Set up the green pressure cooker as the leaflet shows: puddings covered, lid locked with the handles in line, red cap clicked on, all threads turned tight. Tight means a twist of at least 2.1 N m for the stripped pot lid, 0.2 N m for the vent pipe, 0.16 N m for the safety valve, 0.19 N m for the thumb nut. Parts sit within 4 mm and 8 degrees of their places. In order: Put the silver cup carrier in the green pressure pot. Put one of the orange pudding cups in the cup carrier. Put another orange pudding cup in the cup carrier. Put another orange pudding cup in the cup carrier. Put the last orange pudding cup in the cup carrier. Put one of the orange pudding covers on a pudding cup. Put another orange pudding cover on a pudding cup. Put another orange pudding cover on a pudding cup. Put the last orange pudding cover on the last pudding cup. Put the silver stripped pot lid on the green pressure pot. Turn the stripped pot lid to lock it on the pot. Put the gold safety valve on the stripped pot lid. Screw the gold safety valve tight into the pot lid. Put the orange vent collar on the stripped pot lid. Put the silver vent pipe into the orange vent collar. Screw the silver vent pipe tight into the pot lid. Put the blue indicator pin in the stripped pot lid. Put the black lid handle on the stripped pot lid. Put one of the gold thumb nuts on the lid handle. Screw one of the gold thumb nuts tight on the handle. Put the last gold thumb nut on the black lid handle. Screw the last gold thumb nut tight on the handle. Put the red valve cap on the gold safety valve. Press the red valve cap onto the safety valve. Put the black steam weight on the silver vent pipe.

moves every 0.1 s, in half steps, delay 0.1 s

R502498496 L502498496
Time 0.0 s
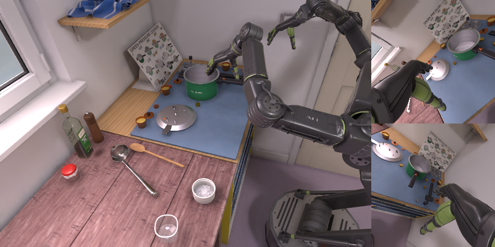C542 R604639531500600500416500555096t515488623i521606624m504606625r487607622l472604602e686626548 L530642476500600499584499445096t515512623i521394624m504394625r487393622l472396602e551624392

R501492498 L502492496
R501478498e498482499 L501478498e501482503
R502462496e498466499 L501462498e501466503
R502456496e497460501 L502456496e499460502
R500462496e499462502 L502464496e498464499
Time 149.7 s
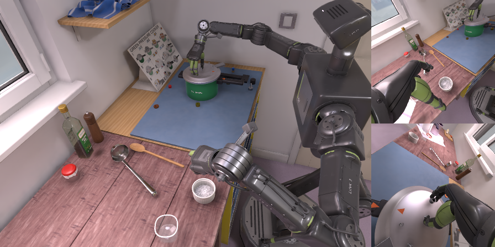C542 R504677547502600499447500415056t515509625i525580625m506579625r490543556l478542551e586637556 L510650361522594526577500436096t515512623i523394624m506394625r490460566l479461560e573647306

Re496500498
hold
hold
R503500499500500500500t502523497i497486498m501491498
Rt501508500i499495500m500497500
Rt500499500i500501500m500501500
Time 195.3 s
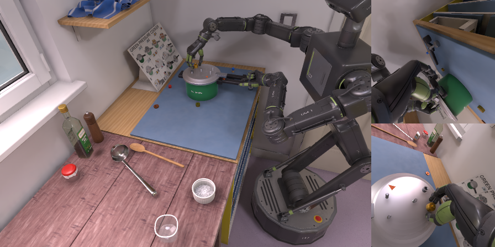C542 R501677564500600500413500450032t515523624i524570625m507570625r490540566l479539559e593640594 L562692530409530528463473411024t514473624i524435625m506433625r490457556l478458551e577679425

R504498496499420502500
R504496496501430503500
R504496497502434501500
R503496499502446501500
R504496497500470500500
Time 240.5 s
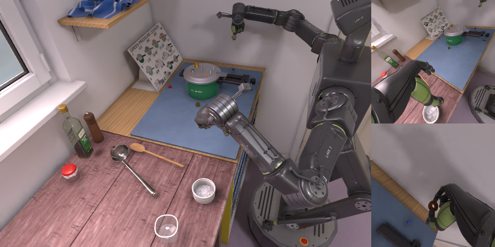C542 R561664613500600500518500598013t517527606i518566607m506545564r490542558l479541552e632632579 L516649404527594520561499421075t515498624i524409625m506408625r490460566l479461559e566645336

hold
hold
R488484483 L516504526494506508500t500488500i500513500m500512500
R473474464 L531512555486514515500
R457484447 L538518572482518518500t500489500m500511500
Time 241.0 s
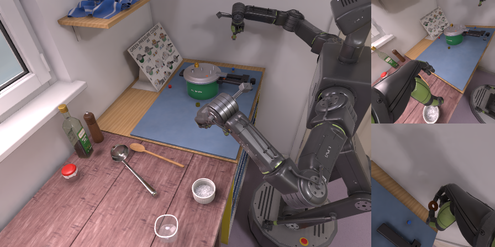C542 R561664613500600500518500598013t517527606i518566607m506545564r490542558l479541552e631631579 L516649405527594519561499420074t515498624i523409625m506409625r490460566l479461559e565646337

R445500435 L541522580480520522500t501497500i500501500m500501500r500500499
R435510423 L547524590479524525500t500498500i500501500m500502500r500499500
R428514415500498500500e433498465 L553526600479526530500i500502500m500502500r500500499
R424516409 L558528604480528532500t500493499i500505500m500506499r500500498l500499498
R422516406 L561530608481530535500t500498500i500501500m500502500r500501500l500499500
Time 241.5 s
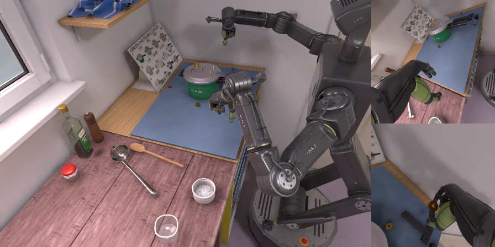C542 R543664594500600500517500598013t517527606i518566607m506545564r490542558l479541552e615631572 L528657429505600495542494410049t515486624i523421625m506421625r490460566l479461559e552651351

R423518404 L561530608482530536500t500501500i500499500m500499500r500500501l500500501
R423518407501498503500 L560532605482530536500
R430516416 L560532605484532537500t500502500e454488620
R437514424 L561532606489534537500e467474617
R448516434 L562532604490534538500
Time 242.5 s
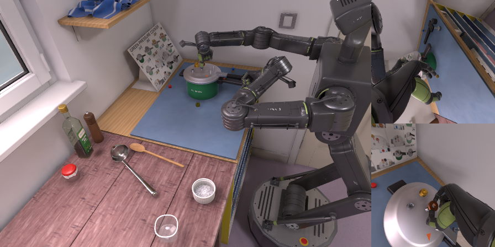C542 R510676555499600500516500599013t517527606i518566607m506545564r490542558l479541552e583635540 L557675486432572492492481402048t515485624i524422625m506422625r490460566l479461560e534645416

L554534598502536537500
L551534592503534535500e537534574
L544532582504532533500e538566554
L537528574506528529500e536578536
L529524563506524525500e532572520
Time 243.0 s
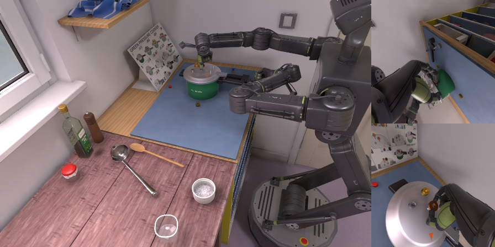C542 R510677555499600500516500599013t517527606i518566607m506545564r490542558l479541552e583635540 L571683514412544518469475408048t515485624i524422625m506422625r490460566l479461560e544652441

L524520550505520521500e525562508
R502498496 L513512529504512511500e515538501
L505504509
hold
hold
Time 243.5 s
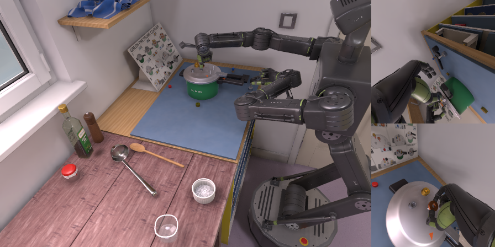C542 R510677555499600500516500599013t517527606i518566607m506545564r490542558l479541552e583635539 L576687526410530532460473413048t515485624i524422625m506422625r490460566l479461560e551664445

hold
hold
L498498495
R503496495
hold
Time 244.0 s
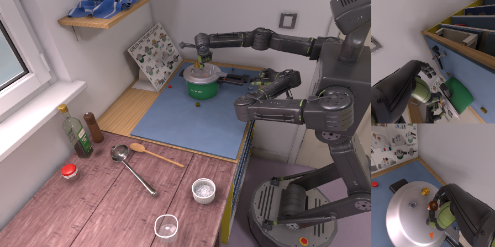C542 R510677555499600500516500599013t517527606i518566607m506545564r490542558l479541552e583635540 L576687525410530532460473413048t515485624i524422625m506422625r490460566l479461560e550665445

hold
hold
R504502497 L479504505502502501500e494514481
R502504496 L458510513e492528467
R500506496 L449514513e494534463
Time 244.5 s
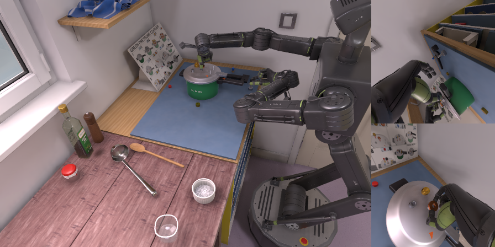C542 R510678555499600500516500599013t517527606i518566607m506545564r490542558l479541552e583636540 L573688527410530533459473413048t515485624i524422625m506422625r490460566l479461560e550666443

R500504496 L452514512e498534468
R502502496 L457512510e501534471
R504498496 L467508508e504530478
L483504503e503518486
R506498496
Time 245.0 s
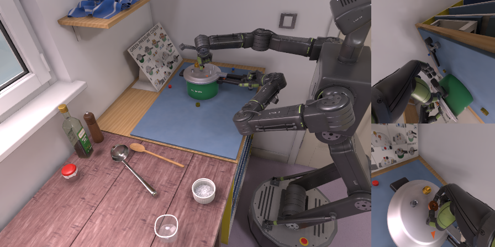C542 R509679554499600500516500599013t517527606i518566607m506545564r490542558l479541552e583636539 L562692530411530533459473413048t515485624i524422625m506422625r490460566l479461560e550675435

R504500500 L501498498
hold
R500500500
R499502497
R502504496
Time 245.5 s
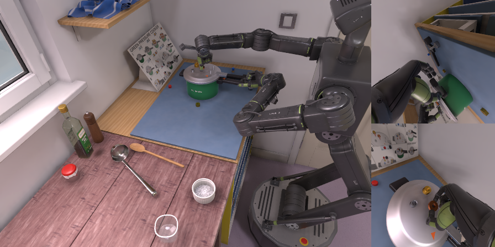C542 R510679555499600500516500599013t517527606i518566607m506545564r490542558l479541552e583637540 L561692530411530533459473413048t515485624i524422625m506422625r490460566l479461560e550676435

R504504496
R504502497
hold
hold
hold
R502500496498498504500 Lt500488500i500512500m500512500
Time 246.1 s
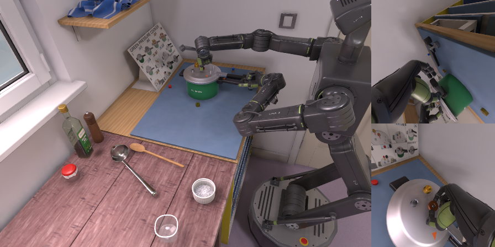C542 R510681555499600500516500599013t517527606i518566607m506545564r490542558l479541552e583637540 L561692530411530533459473413048t515485624i524422625m506422625r490460566l479461560e550675435

R502504496496498503500
R503506499 Lt500488500i500512500m500512500
R504504497499500502500 Lt500490500i500505500
R504502497 Lt500500499i500501499m500501499
Lt501495498i499502499m500503498r500500498l500500498
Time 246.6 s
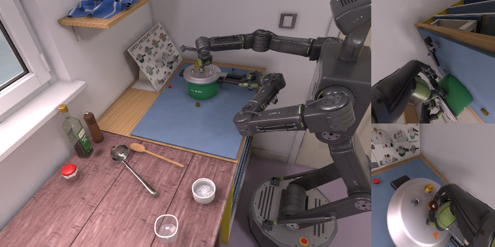C542 R510682555497600498515502599013t517527606i518566607m506545564r490542558l479541552e584639541 L561692530411530533459473413026t515474625i524433626m506433626r490460566l479461560e550675435

R502498496 Lt501490496i499504498m500506497r500500497
R502498496 Lt501489497i499505499l501500497
Lt501489498i499506499m500507498r500500497
Lr500500497l501499497
Lr500500497
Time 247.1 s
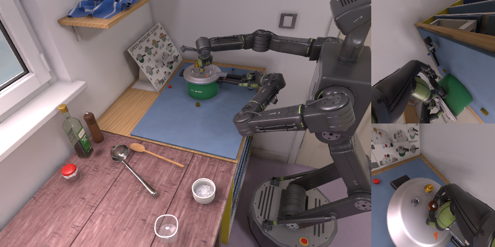C542 R510683555497600498515502599013t517527606i518566607m506545564r490542558l479541552e584639542 L561692530410530533459473413025t515473624i524434625m506433625r490460563l479461557e550675435

Lt501488497m500508498r500500497l500500498
Lr500500497l500500498
L504496497
Lr500499498l500499498
hold
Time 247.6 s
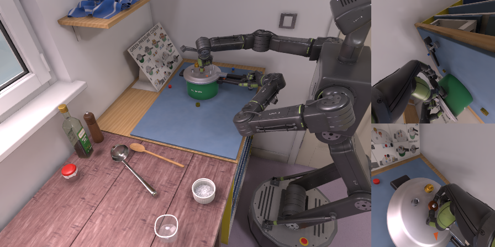C542 R510683555497600498515502599013t517527606i518566607m506545564r490542558l479541552e584639542 L561692530410530533459473413024t515473624i524435625m506433626r491460558l479460553e550675435

hold
Rt500501499i500498499 Lr499499499l500499499
Rt500500499i500499500
R504496497t500498500i500502500
R503494499t500495501i500504500 Lr500499499
R503492499t499493501i499507500m500499502r500500502l500500502
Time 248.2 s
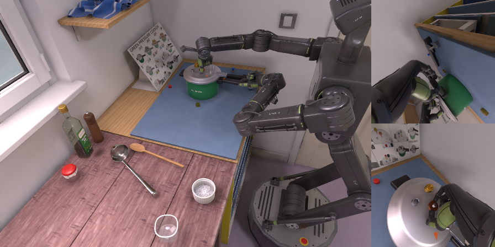C542 R510682555497600498515502599015t517526606i518567607m506545564r490542558l479541552e584639542 L561692530411530533459473413024t515473624i524435625m506433626r490459557l478458552e550675435

R502488496m500499505r500499504l500498503
R502468496m500499507l500499505e497478492
R502448496t500500499m500500506r500500504
R504434496m500500505r500501503l501500504
R504432497r500500502l500500502
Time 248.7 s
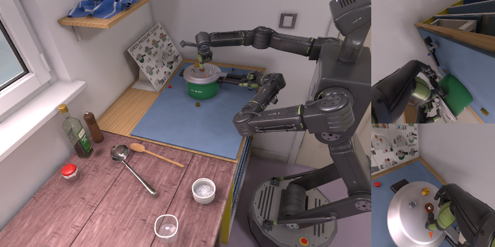C542 R509675555497600498515502599023t516520607i517574607m506543572r490541563l478539557e584635541 L561692530411530533459473413024t515473624i524435625m506433626r490458556l478458551e550676435

R504438497r500500502
R502446496l500500501
R504468497r500499501
R504488497r500499501
hold
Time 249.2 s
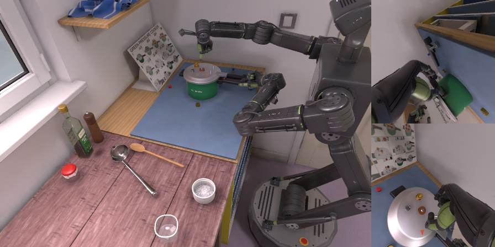C542 R510662555497600498515502599023t516520606i517574607m506543574r490540565l478539560e583627539 L561692530411530533459473413024t515473624i524435625m506433626r490458556l478458551e550676435

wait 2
Rt500498504i500503506m500500504
Rt502490513i501513515m499502521
Rt501479517i501525516m498522542
Rt499472512i504527509m500555545
Rt500478505i505514503m501554529
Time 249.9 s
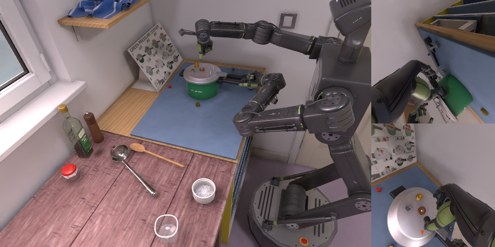C542 R509662555497600498515502599053t518506622i517594624m505553607r490540566l478539560e583627539 L561692530411530533459473413024t515473624i524435625m506433626r490458556l478458551e550676435

Rt499489500i506504501m502537510
Rt498495499i504502500m501518500
Lt500489497m500508497r500499499l500500499
hold
hold
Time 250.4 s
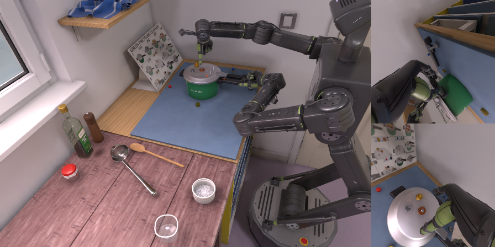C542 R510662555497600498515502599096t515488623i524605624m506605626r490540566l478539560e583627539 L561692530411530533459473413024t515473624i524435625m506433626r490457556l478458551e550676435

hold
L504496500 B500501500
L506496505 B500504501
L510496512 B500507501
L510494516 B500510501
L513494520500502500500 B500512501
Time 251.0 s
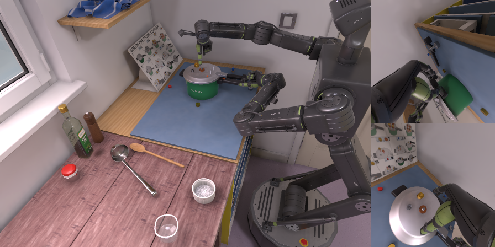C542 R509662553497600498515502599096t515487623i524606624m506606625r490540566l478539560e582627537 L561692531410530533459473413024t515474624i524435625m506434625r490457556l478458551e550676435

L514496522 B500513501
L514496525 B499514502
L516496526 B499514502
L514496525 B500514502
L515496523 B500514502
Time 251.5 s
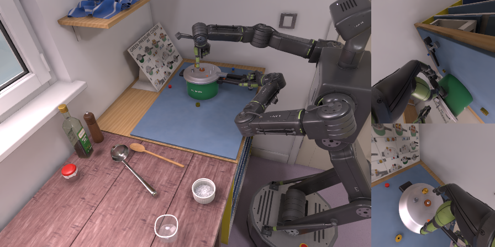C542 R505662545497600498515502599096t515487623i524606624m506606625r490540566l478539560e579627530 L561692531410530533459473413024t515474624i524435625m506434625r490457556l478458551e551675434

L514496520 B500513501
R503498495 L512496517 B500510501
L510496512500502500500 B500508501
L507496508 B500506501
hold
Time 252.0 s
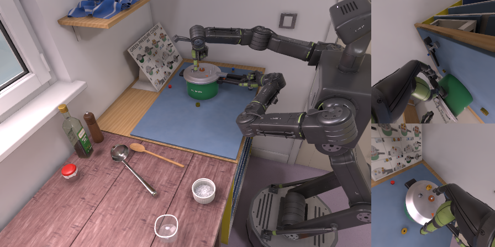C542 R503662539497600498514502599096t515487623i524606624m506606625r490540566l478539560e577627524 L561692530411530533459473413024t515473624i524435625m506434625r490457556l478458551e553675433

L504496497
hold
hold
hold
R512480499500490500500t500512502i500493501m500493500 L502498496
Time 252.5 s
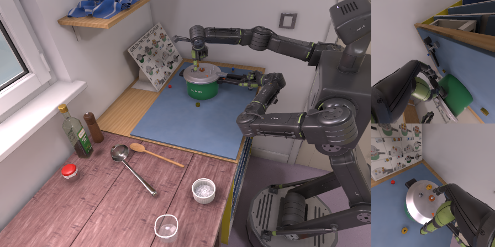C542 R502662538497600498514502599096t515487623i524606624m506606625r490540566l478539560e576627523 L561692530411530533459473413024t515473624i524435625m506434625r490457556l478458551e553675433

R521464502500476500500t500517502i500488501m500488500
R534474508500464500500t500515501i500487501m500488500
R543496508500452500500t500510500i500489500m500488500
R549506509500444500500t500510500i500489500m500488500
R552506508501438498500t500512500i500490500m500488500 L502496496
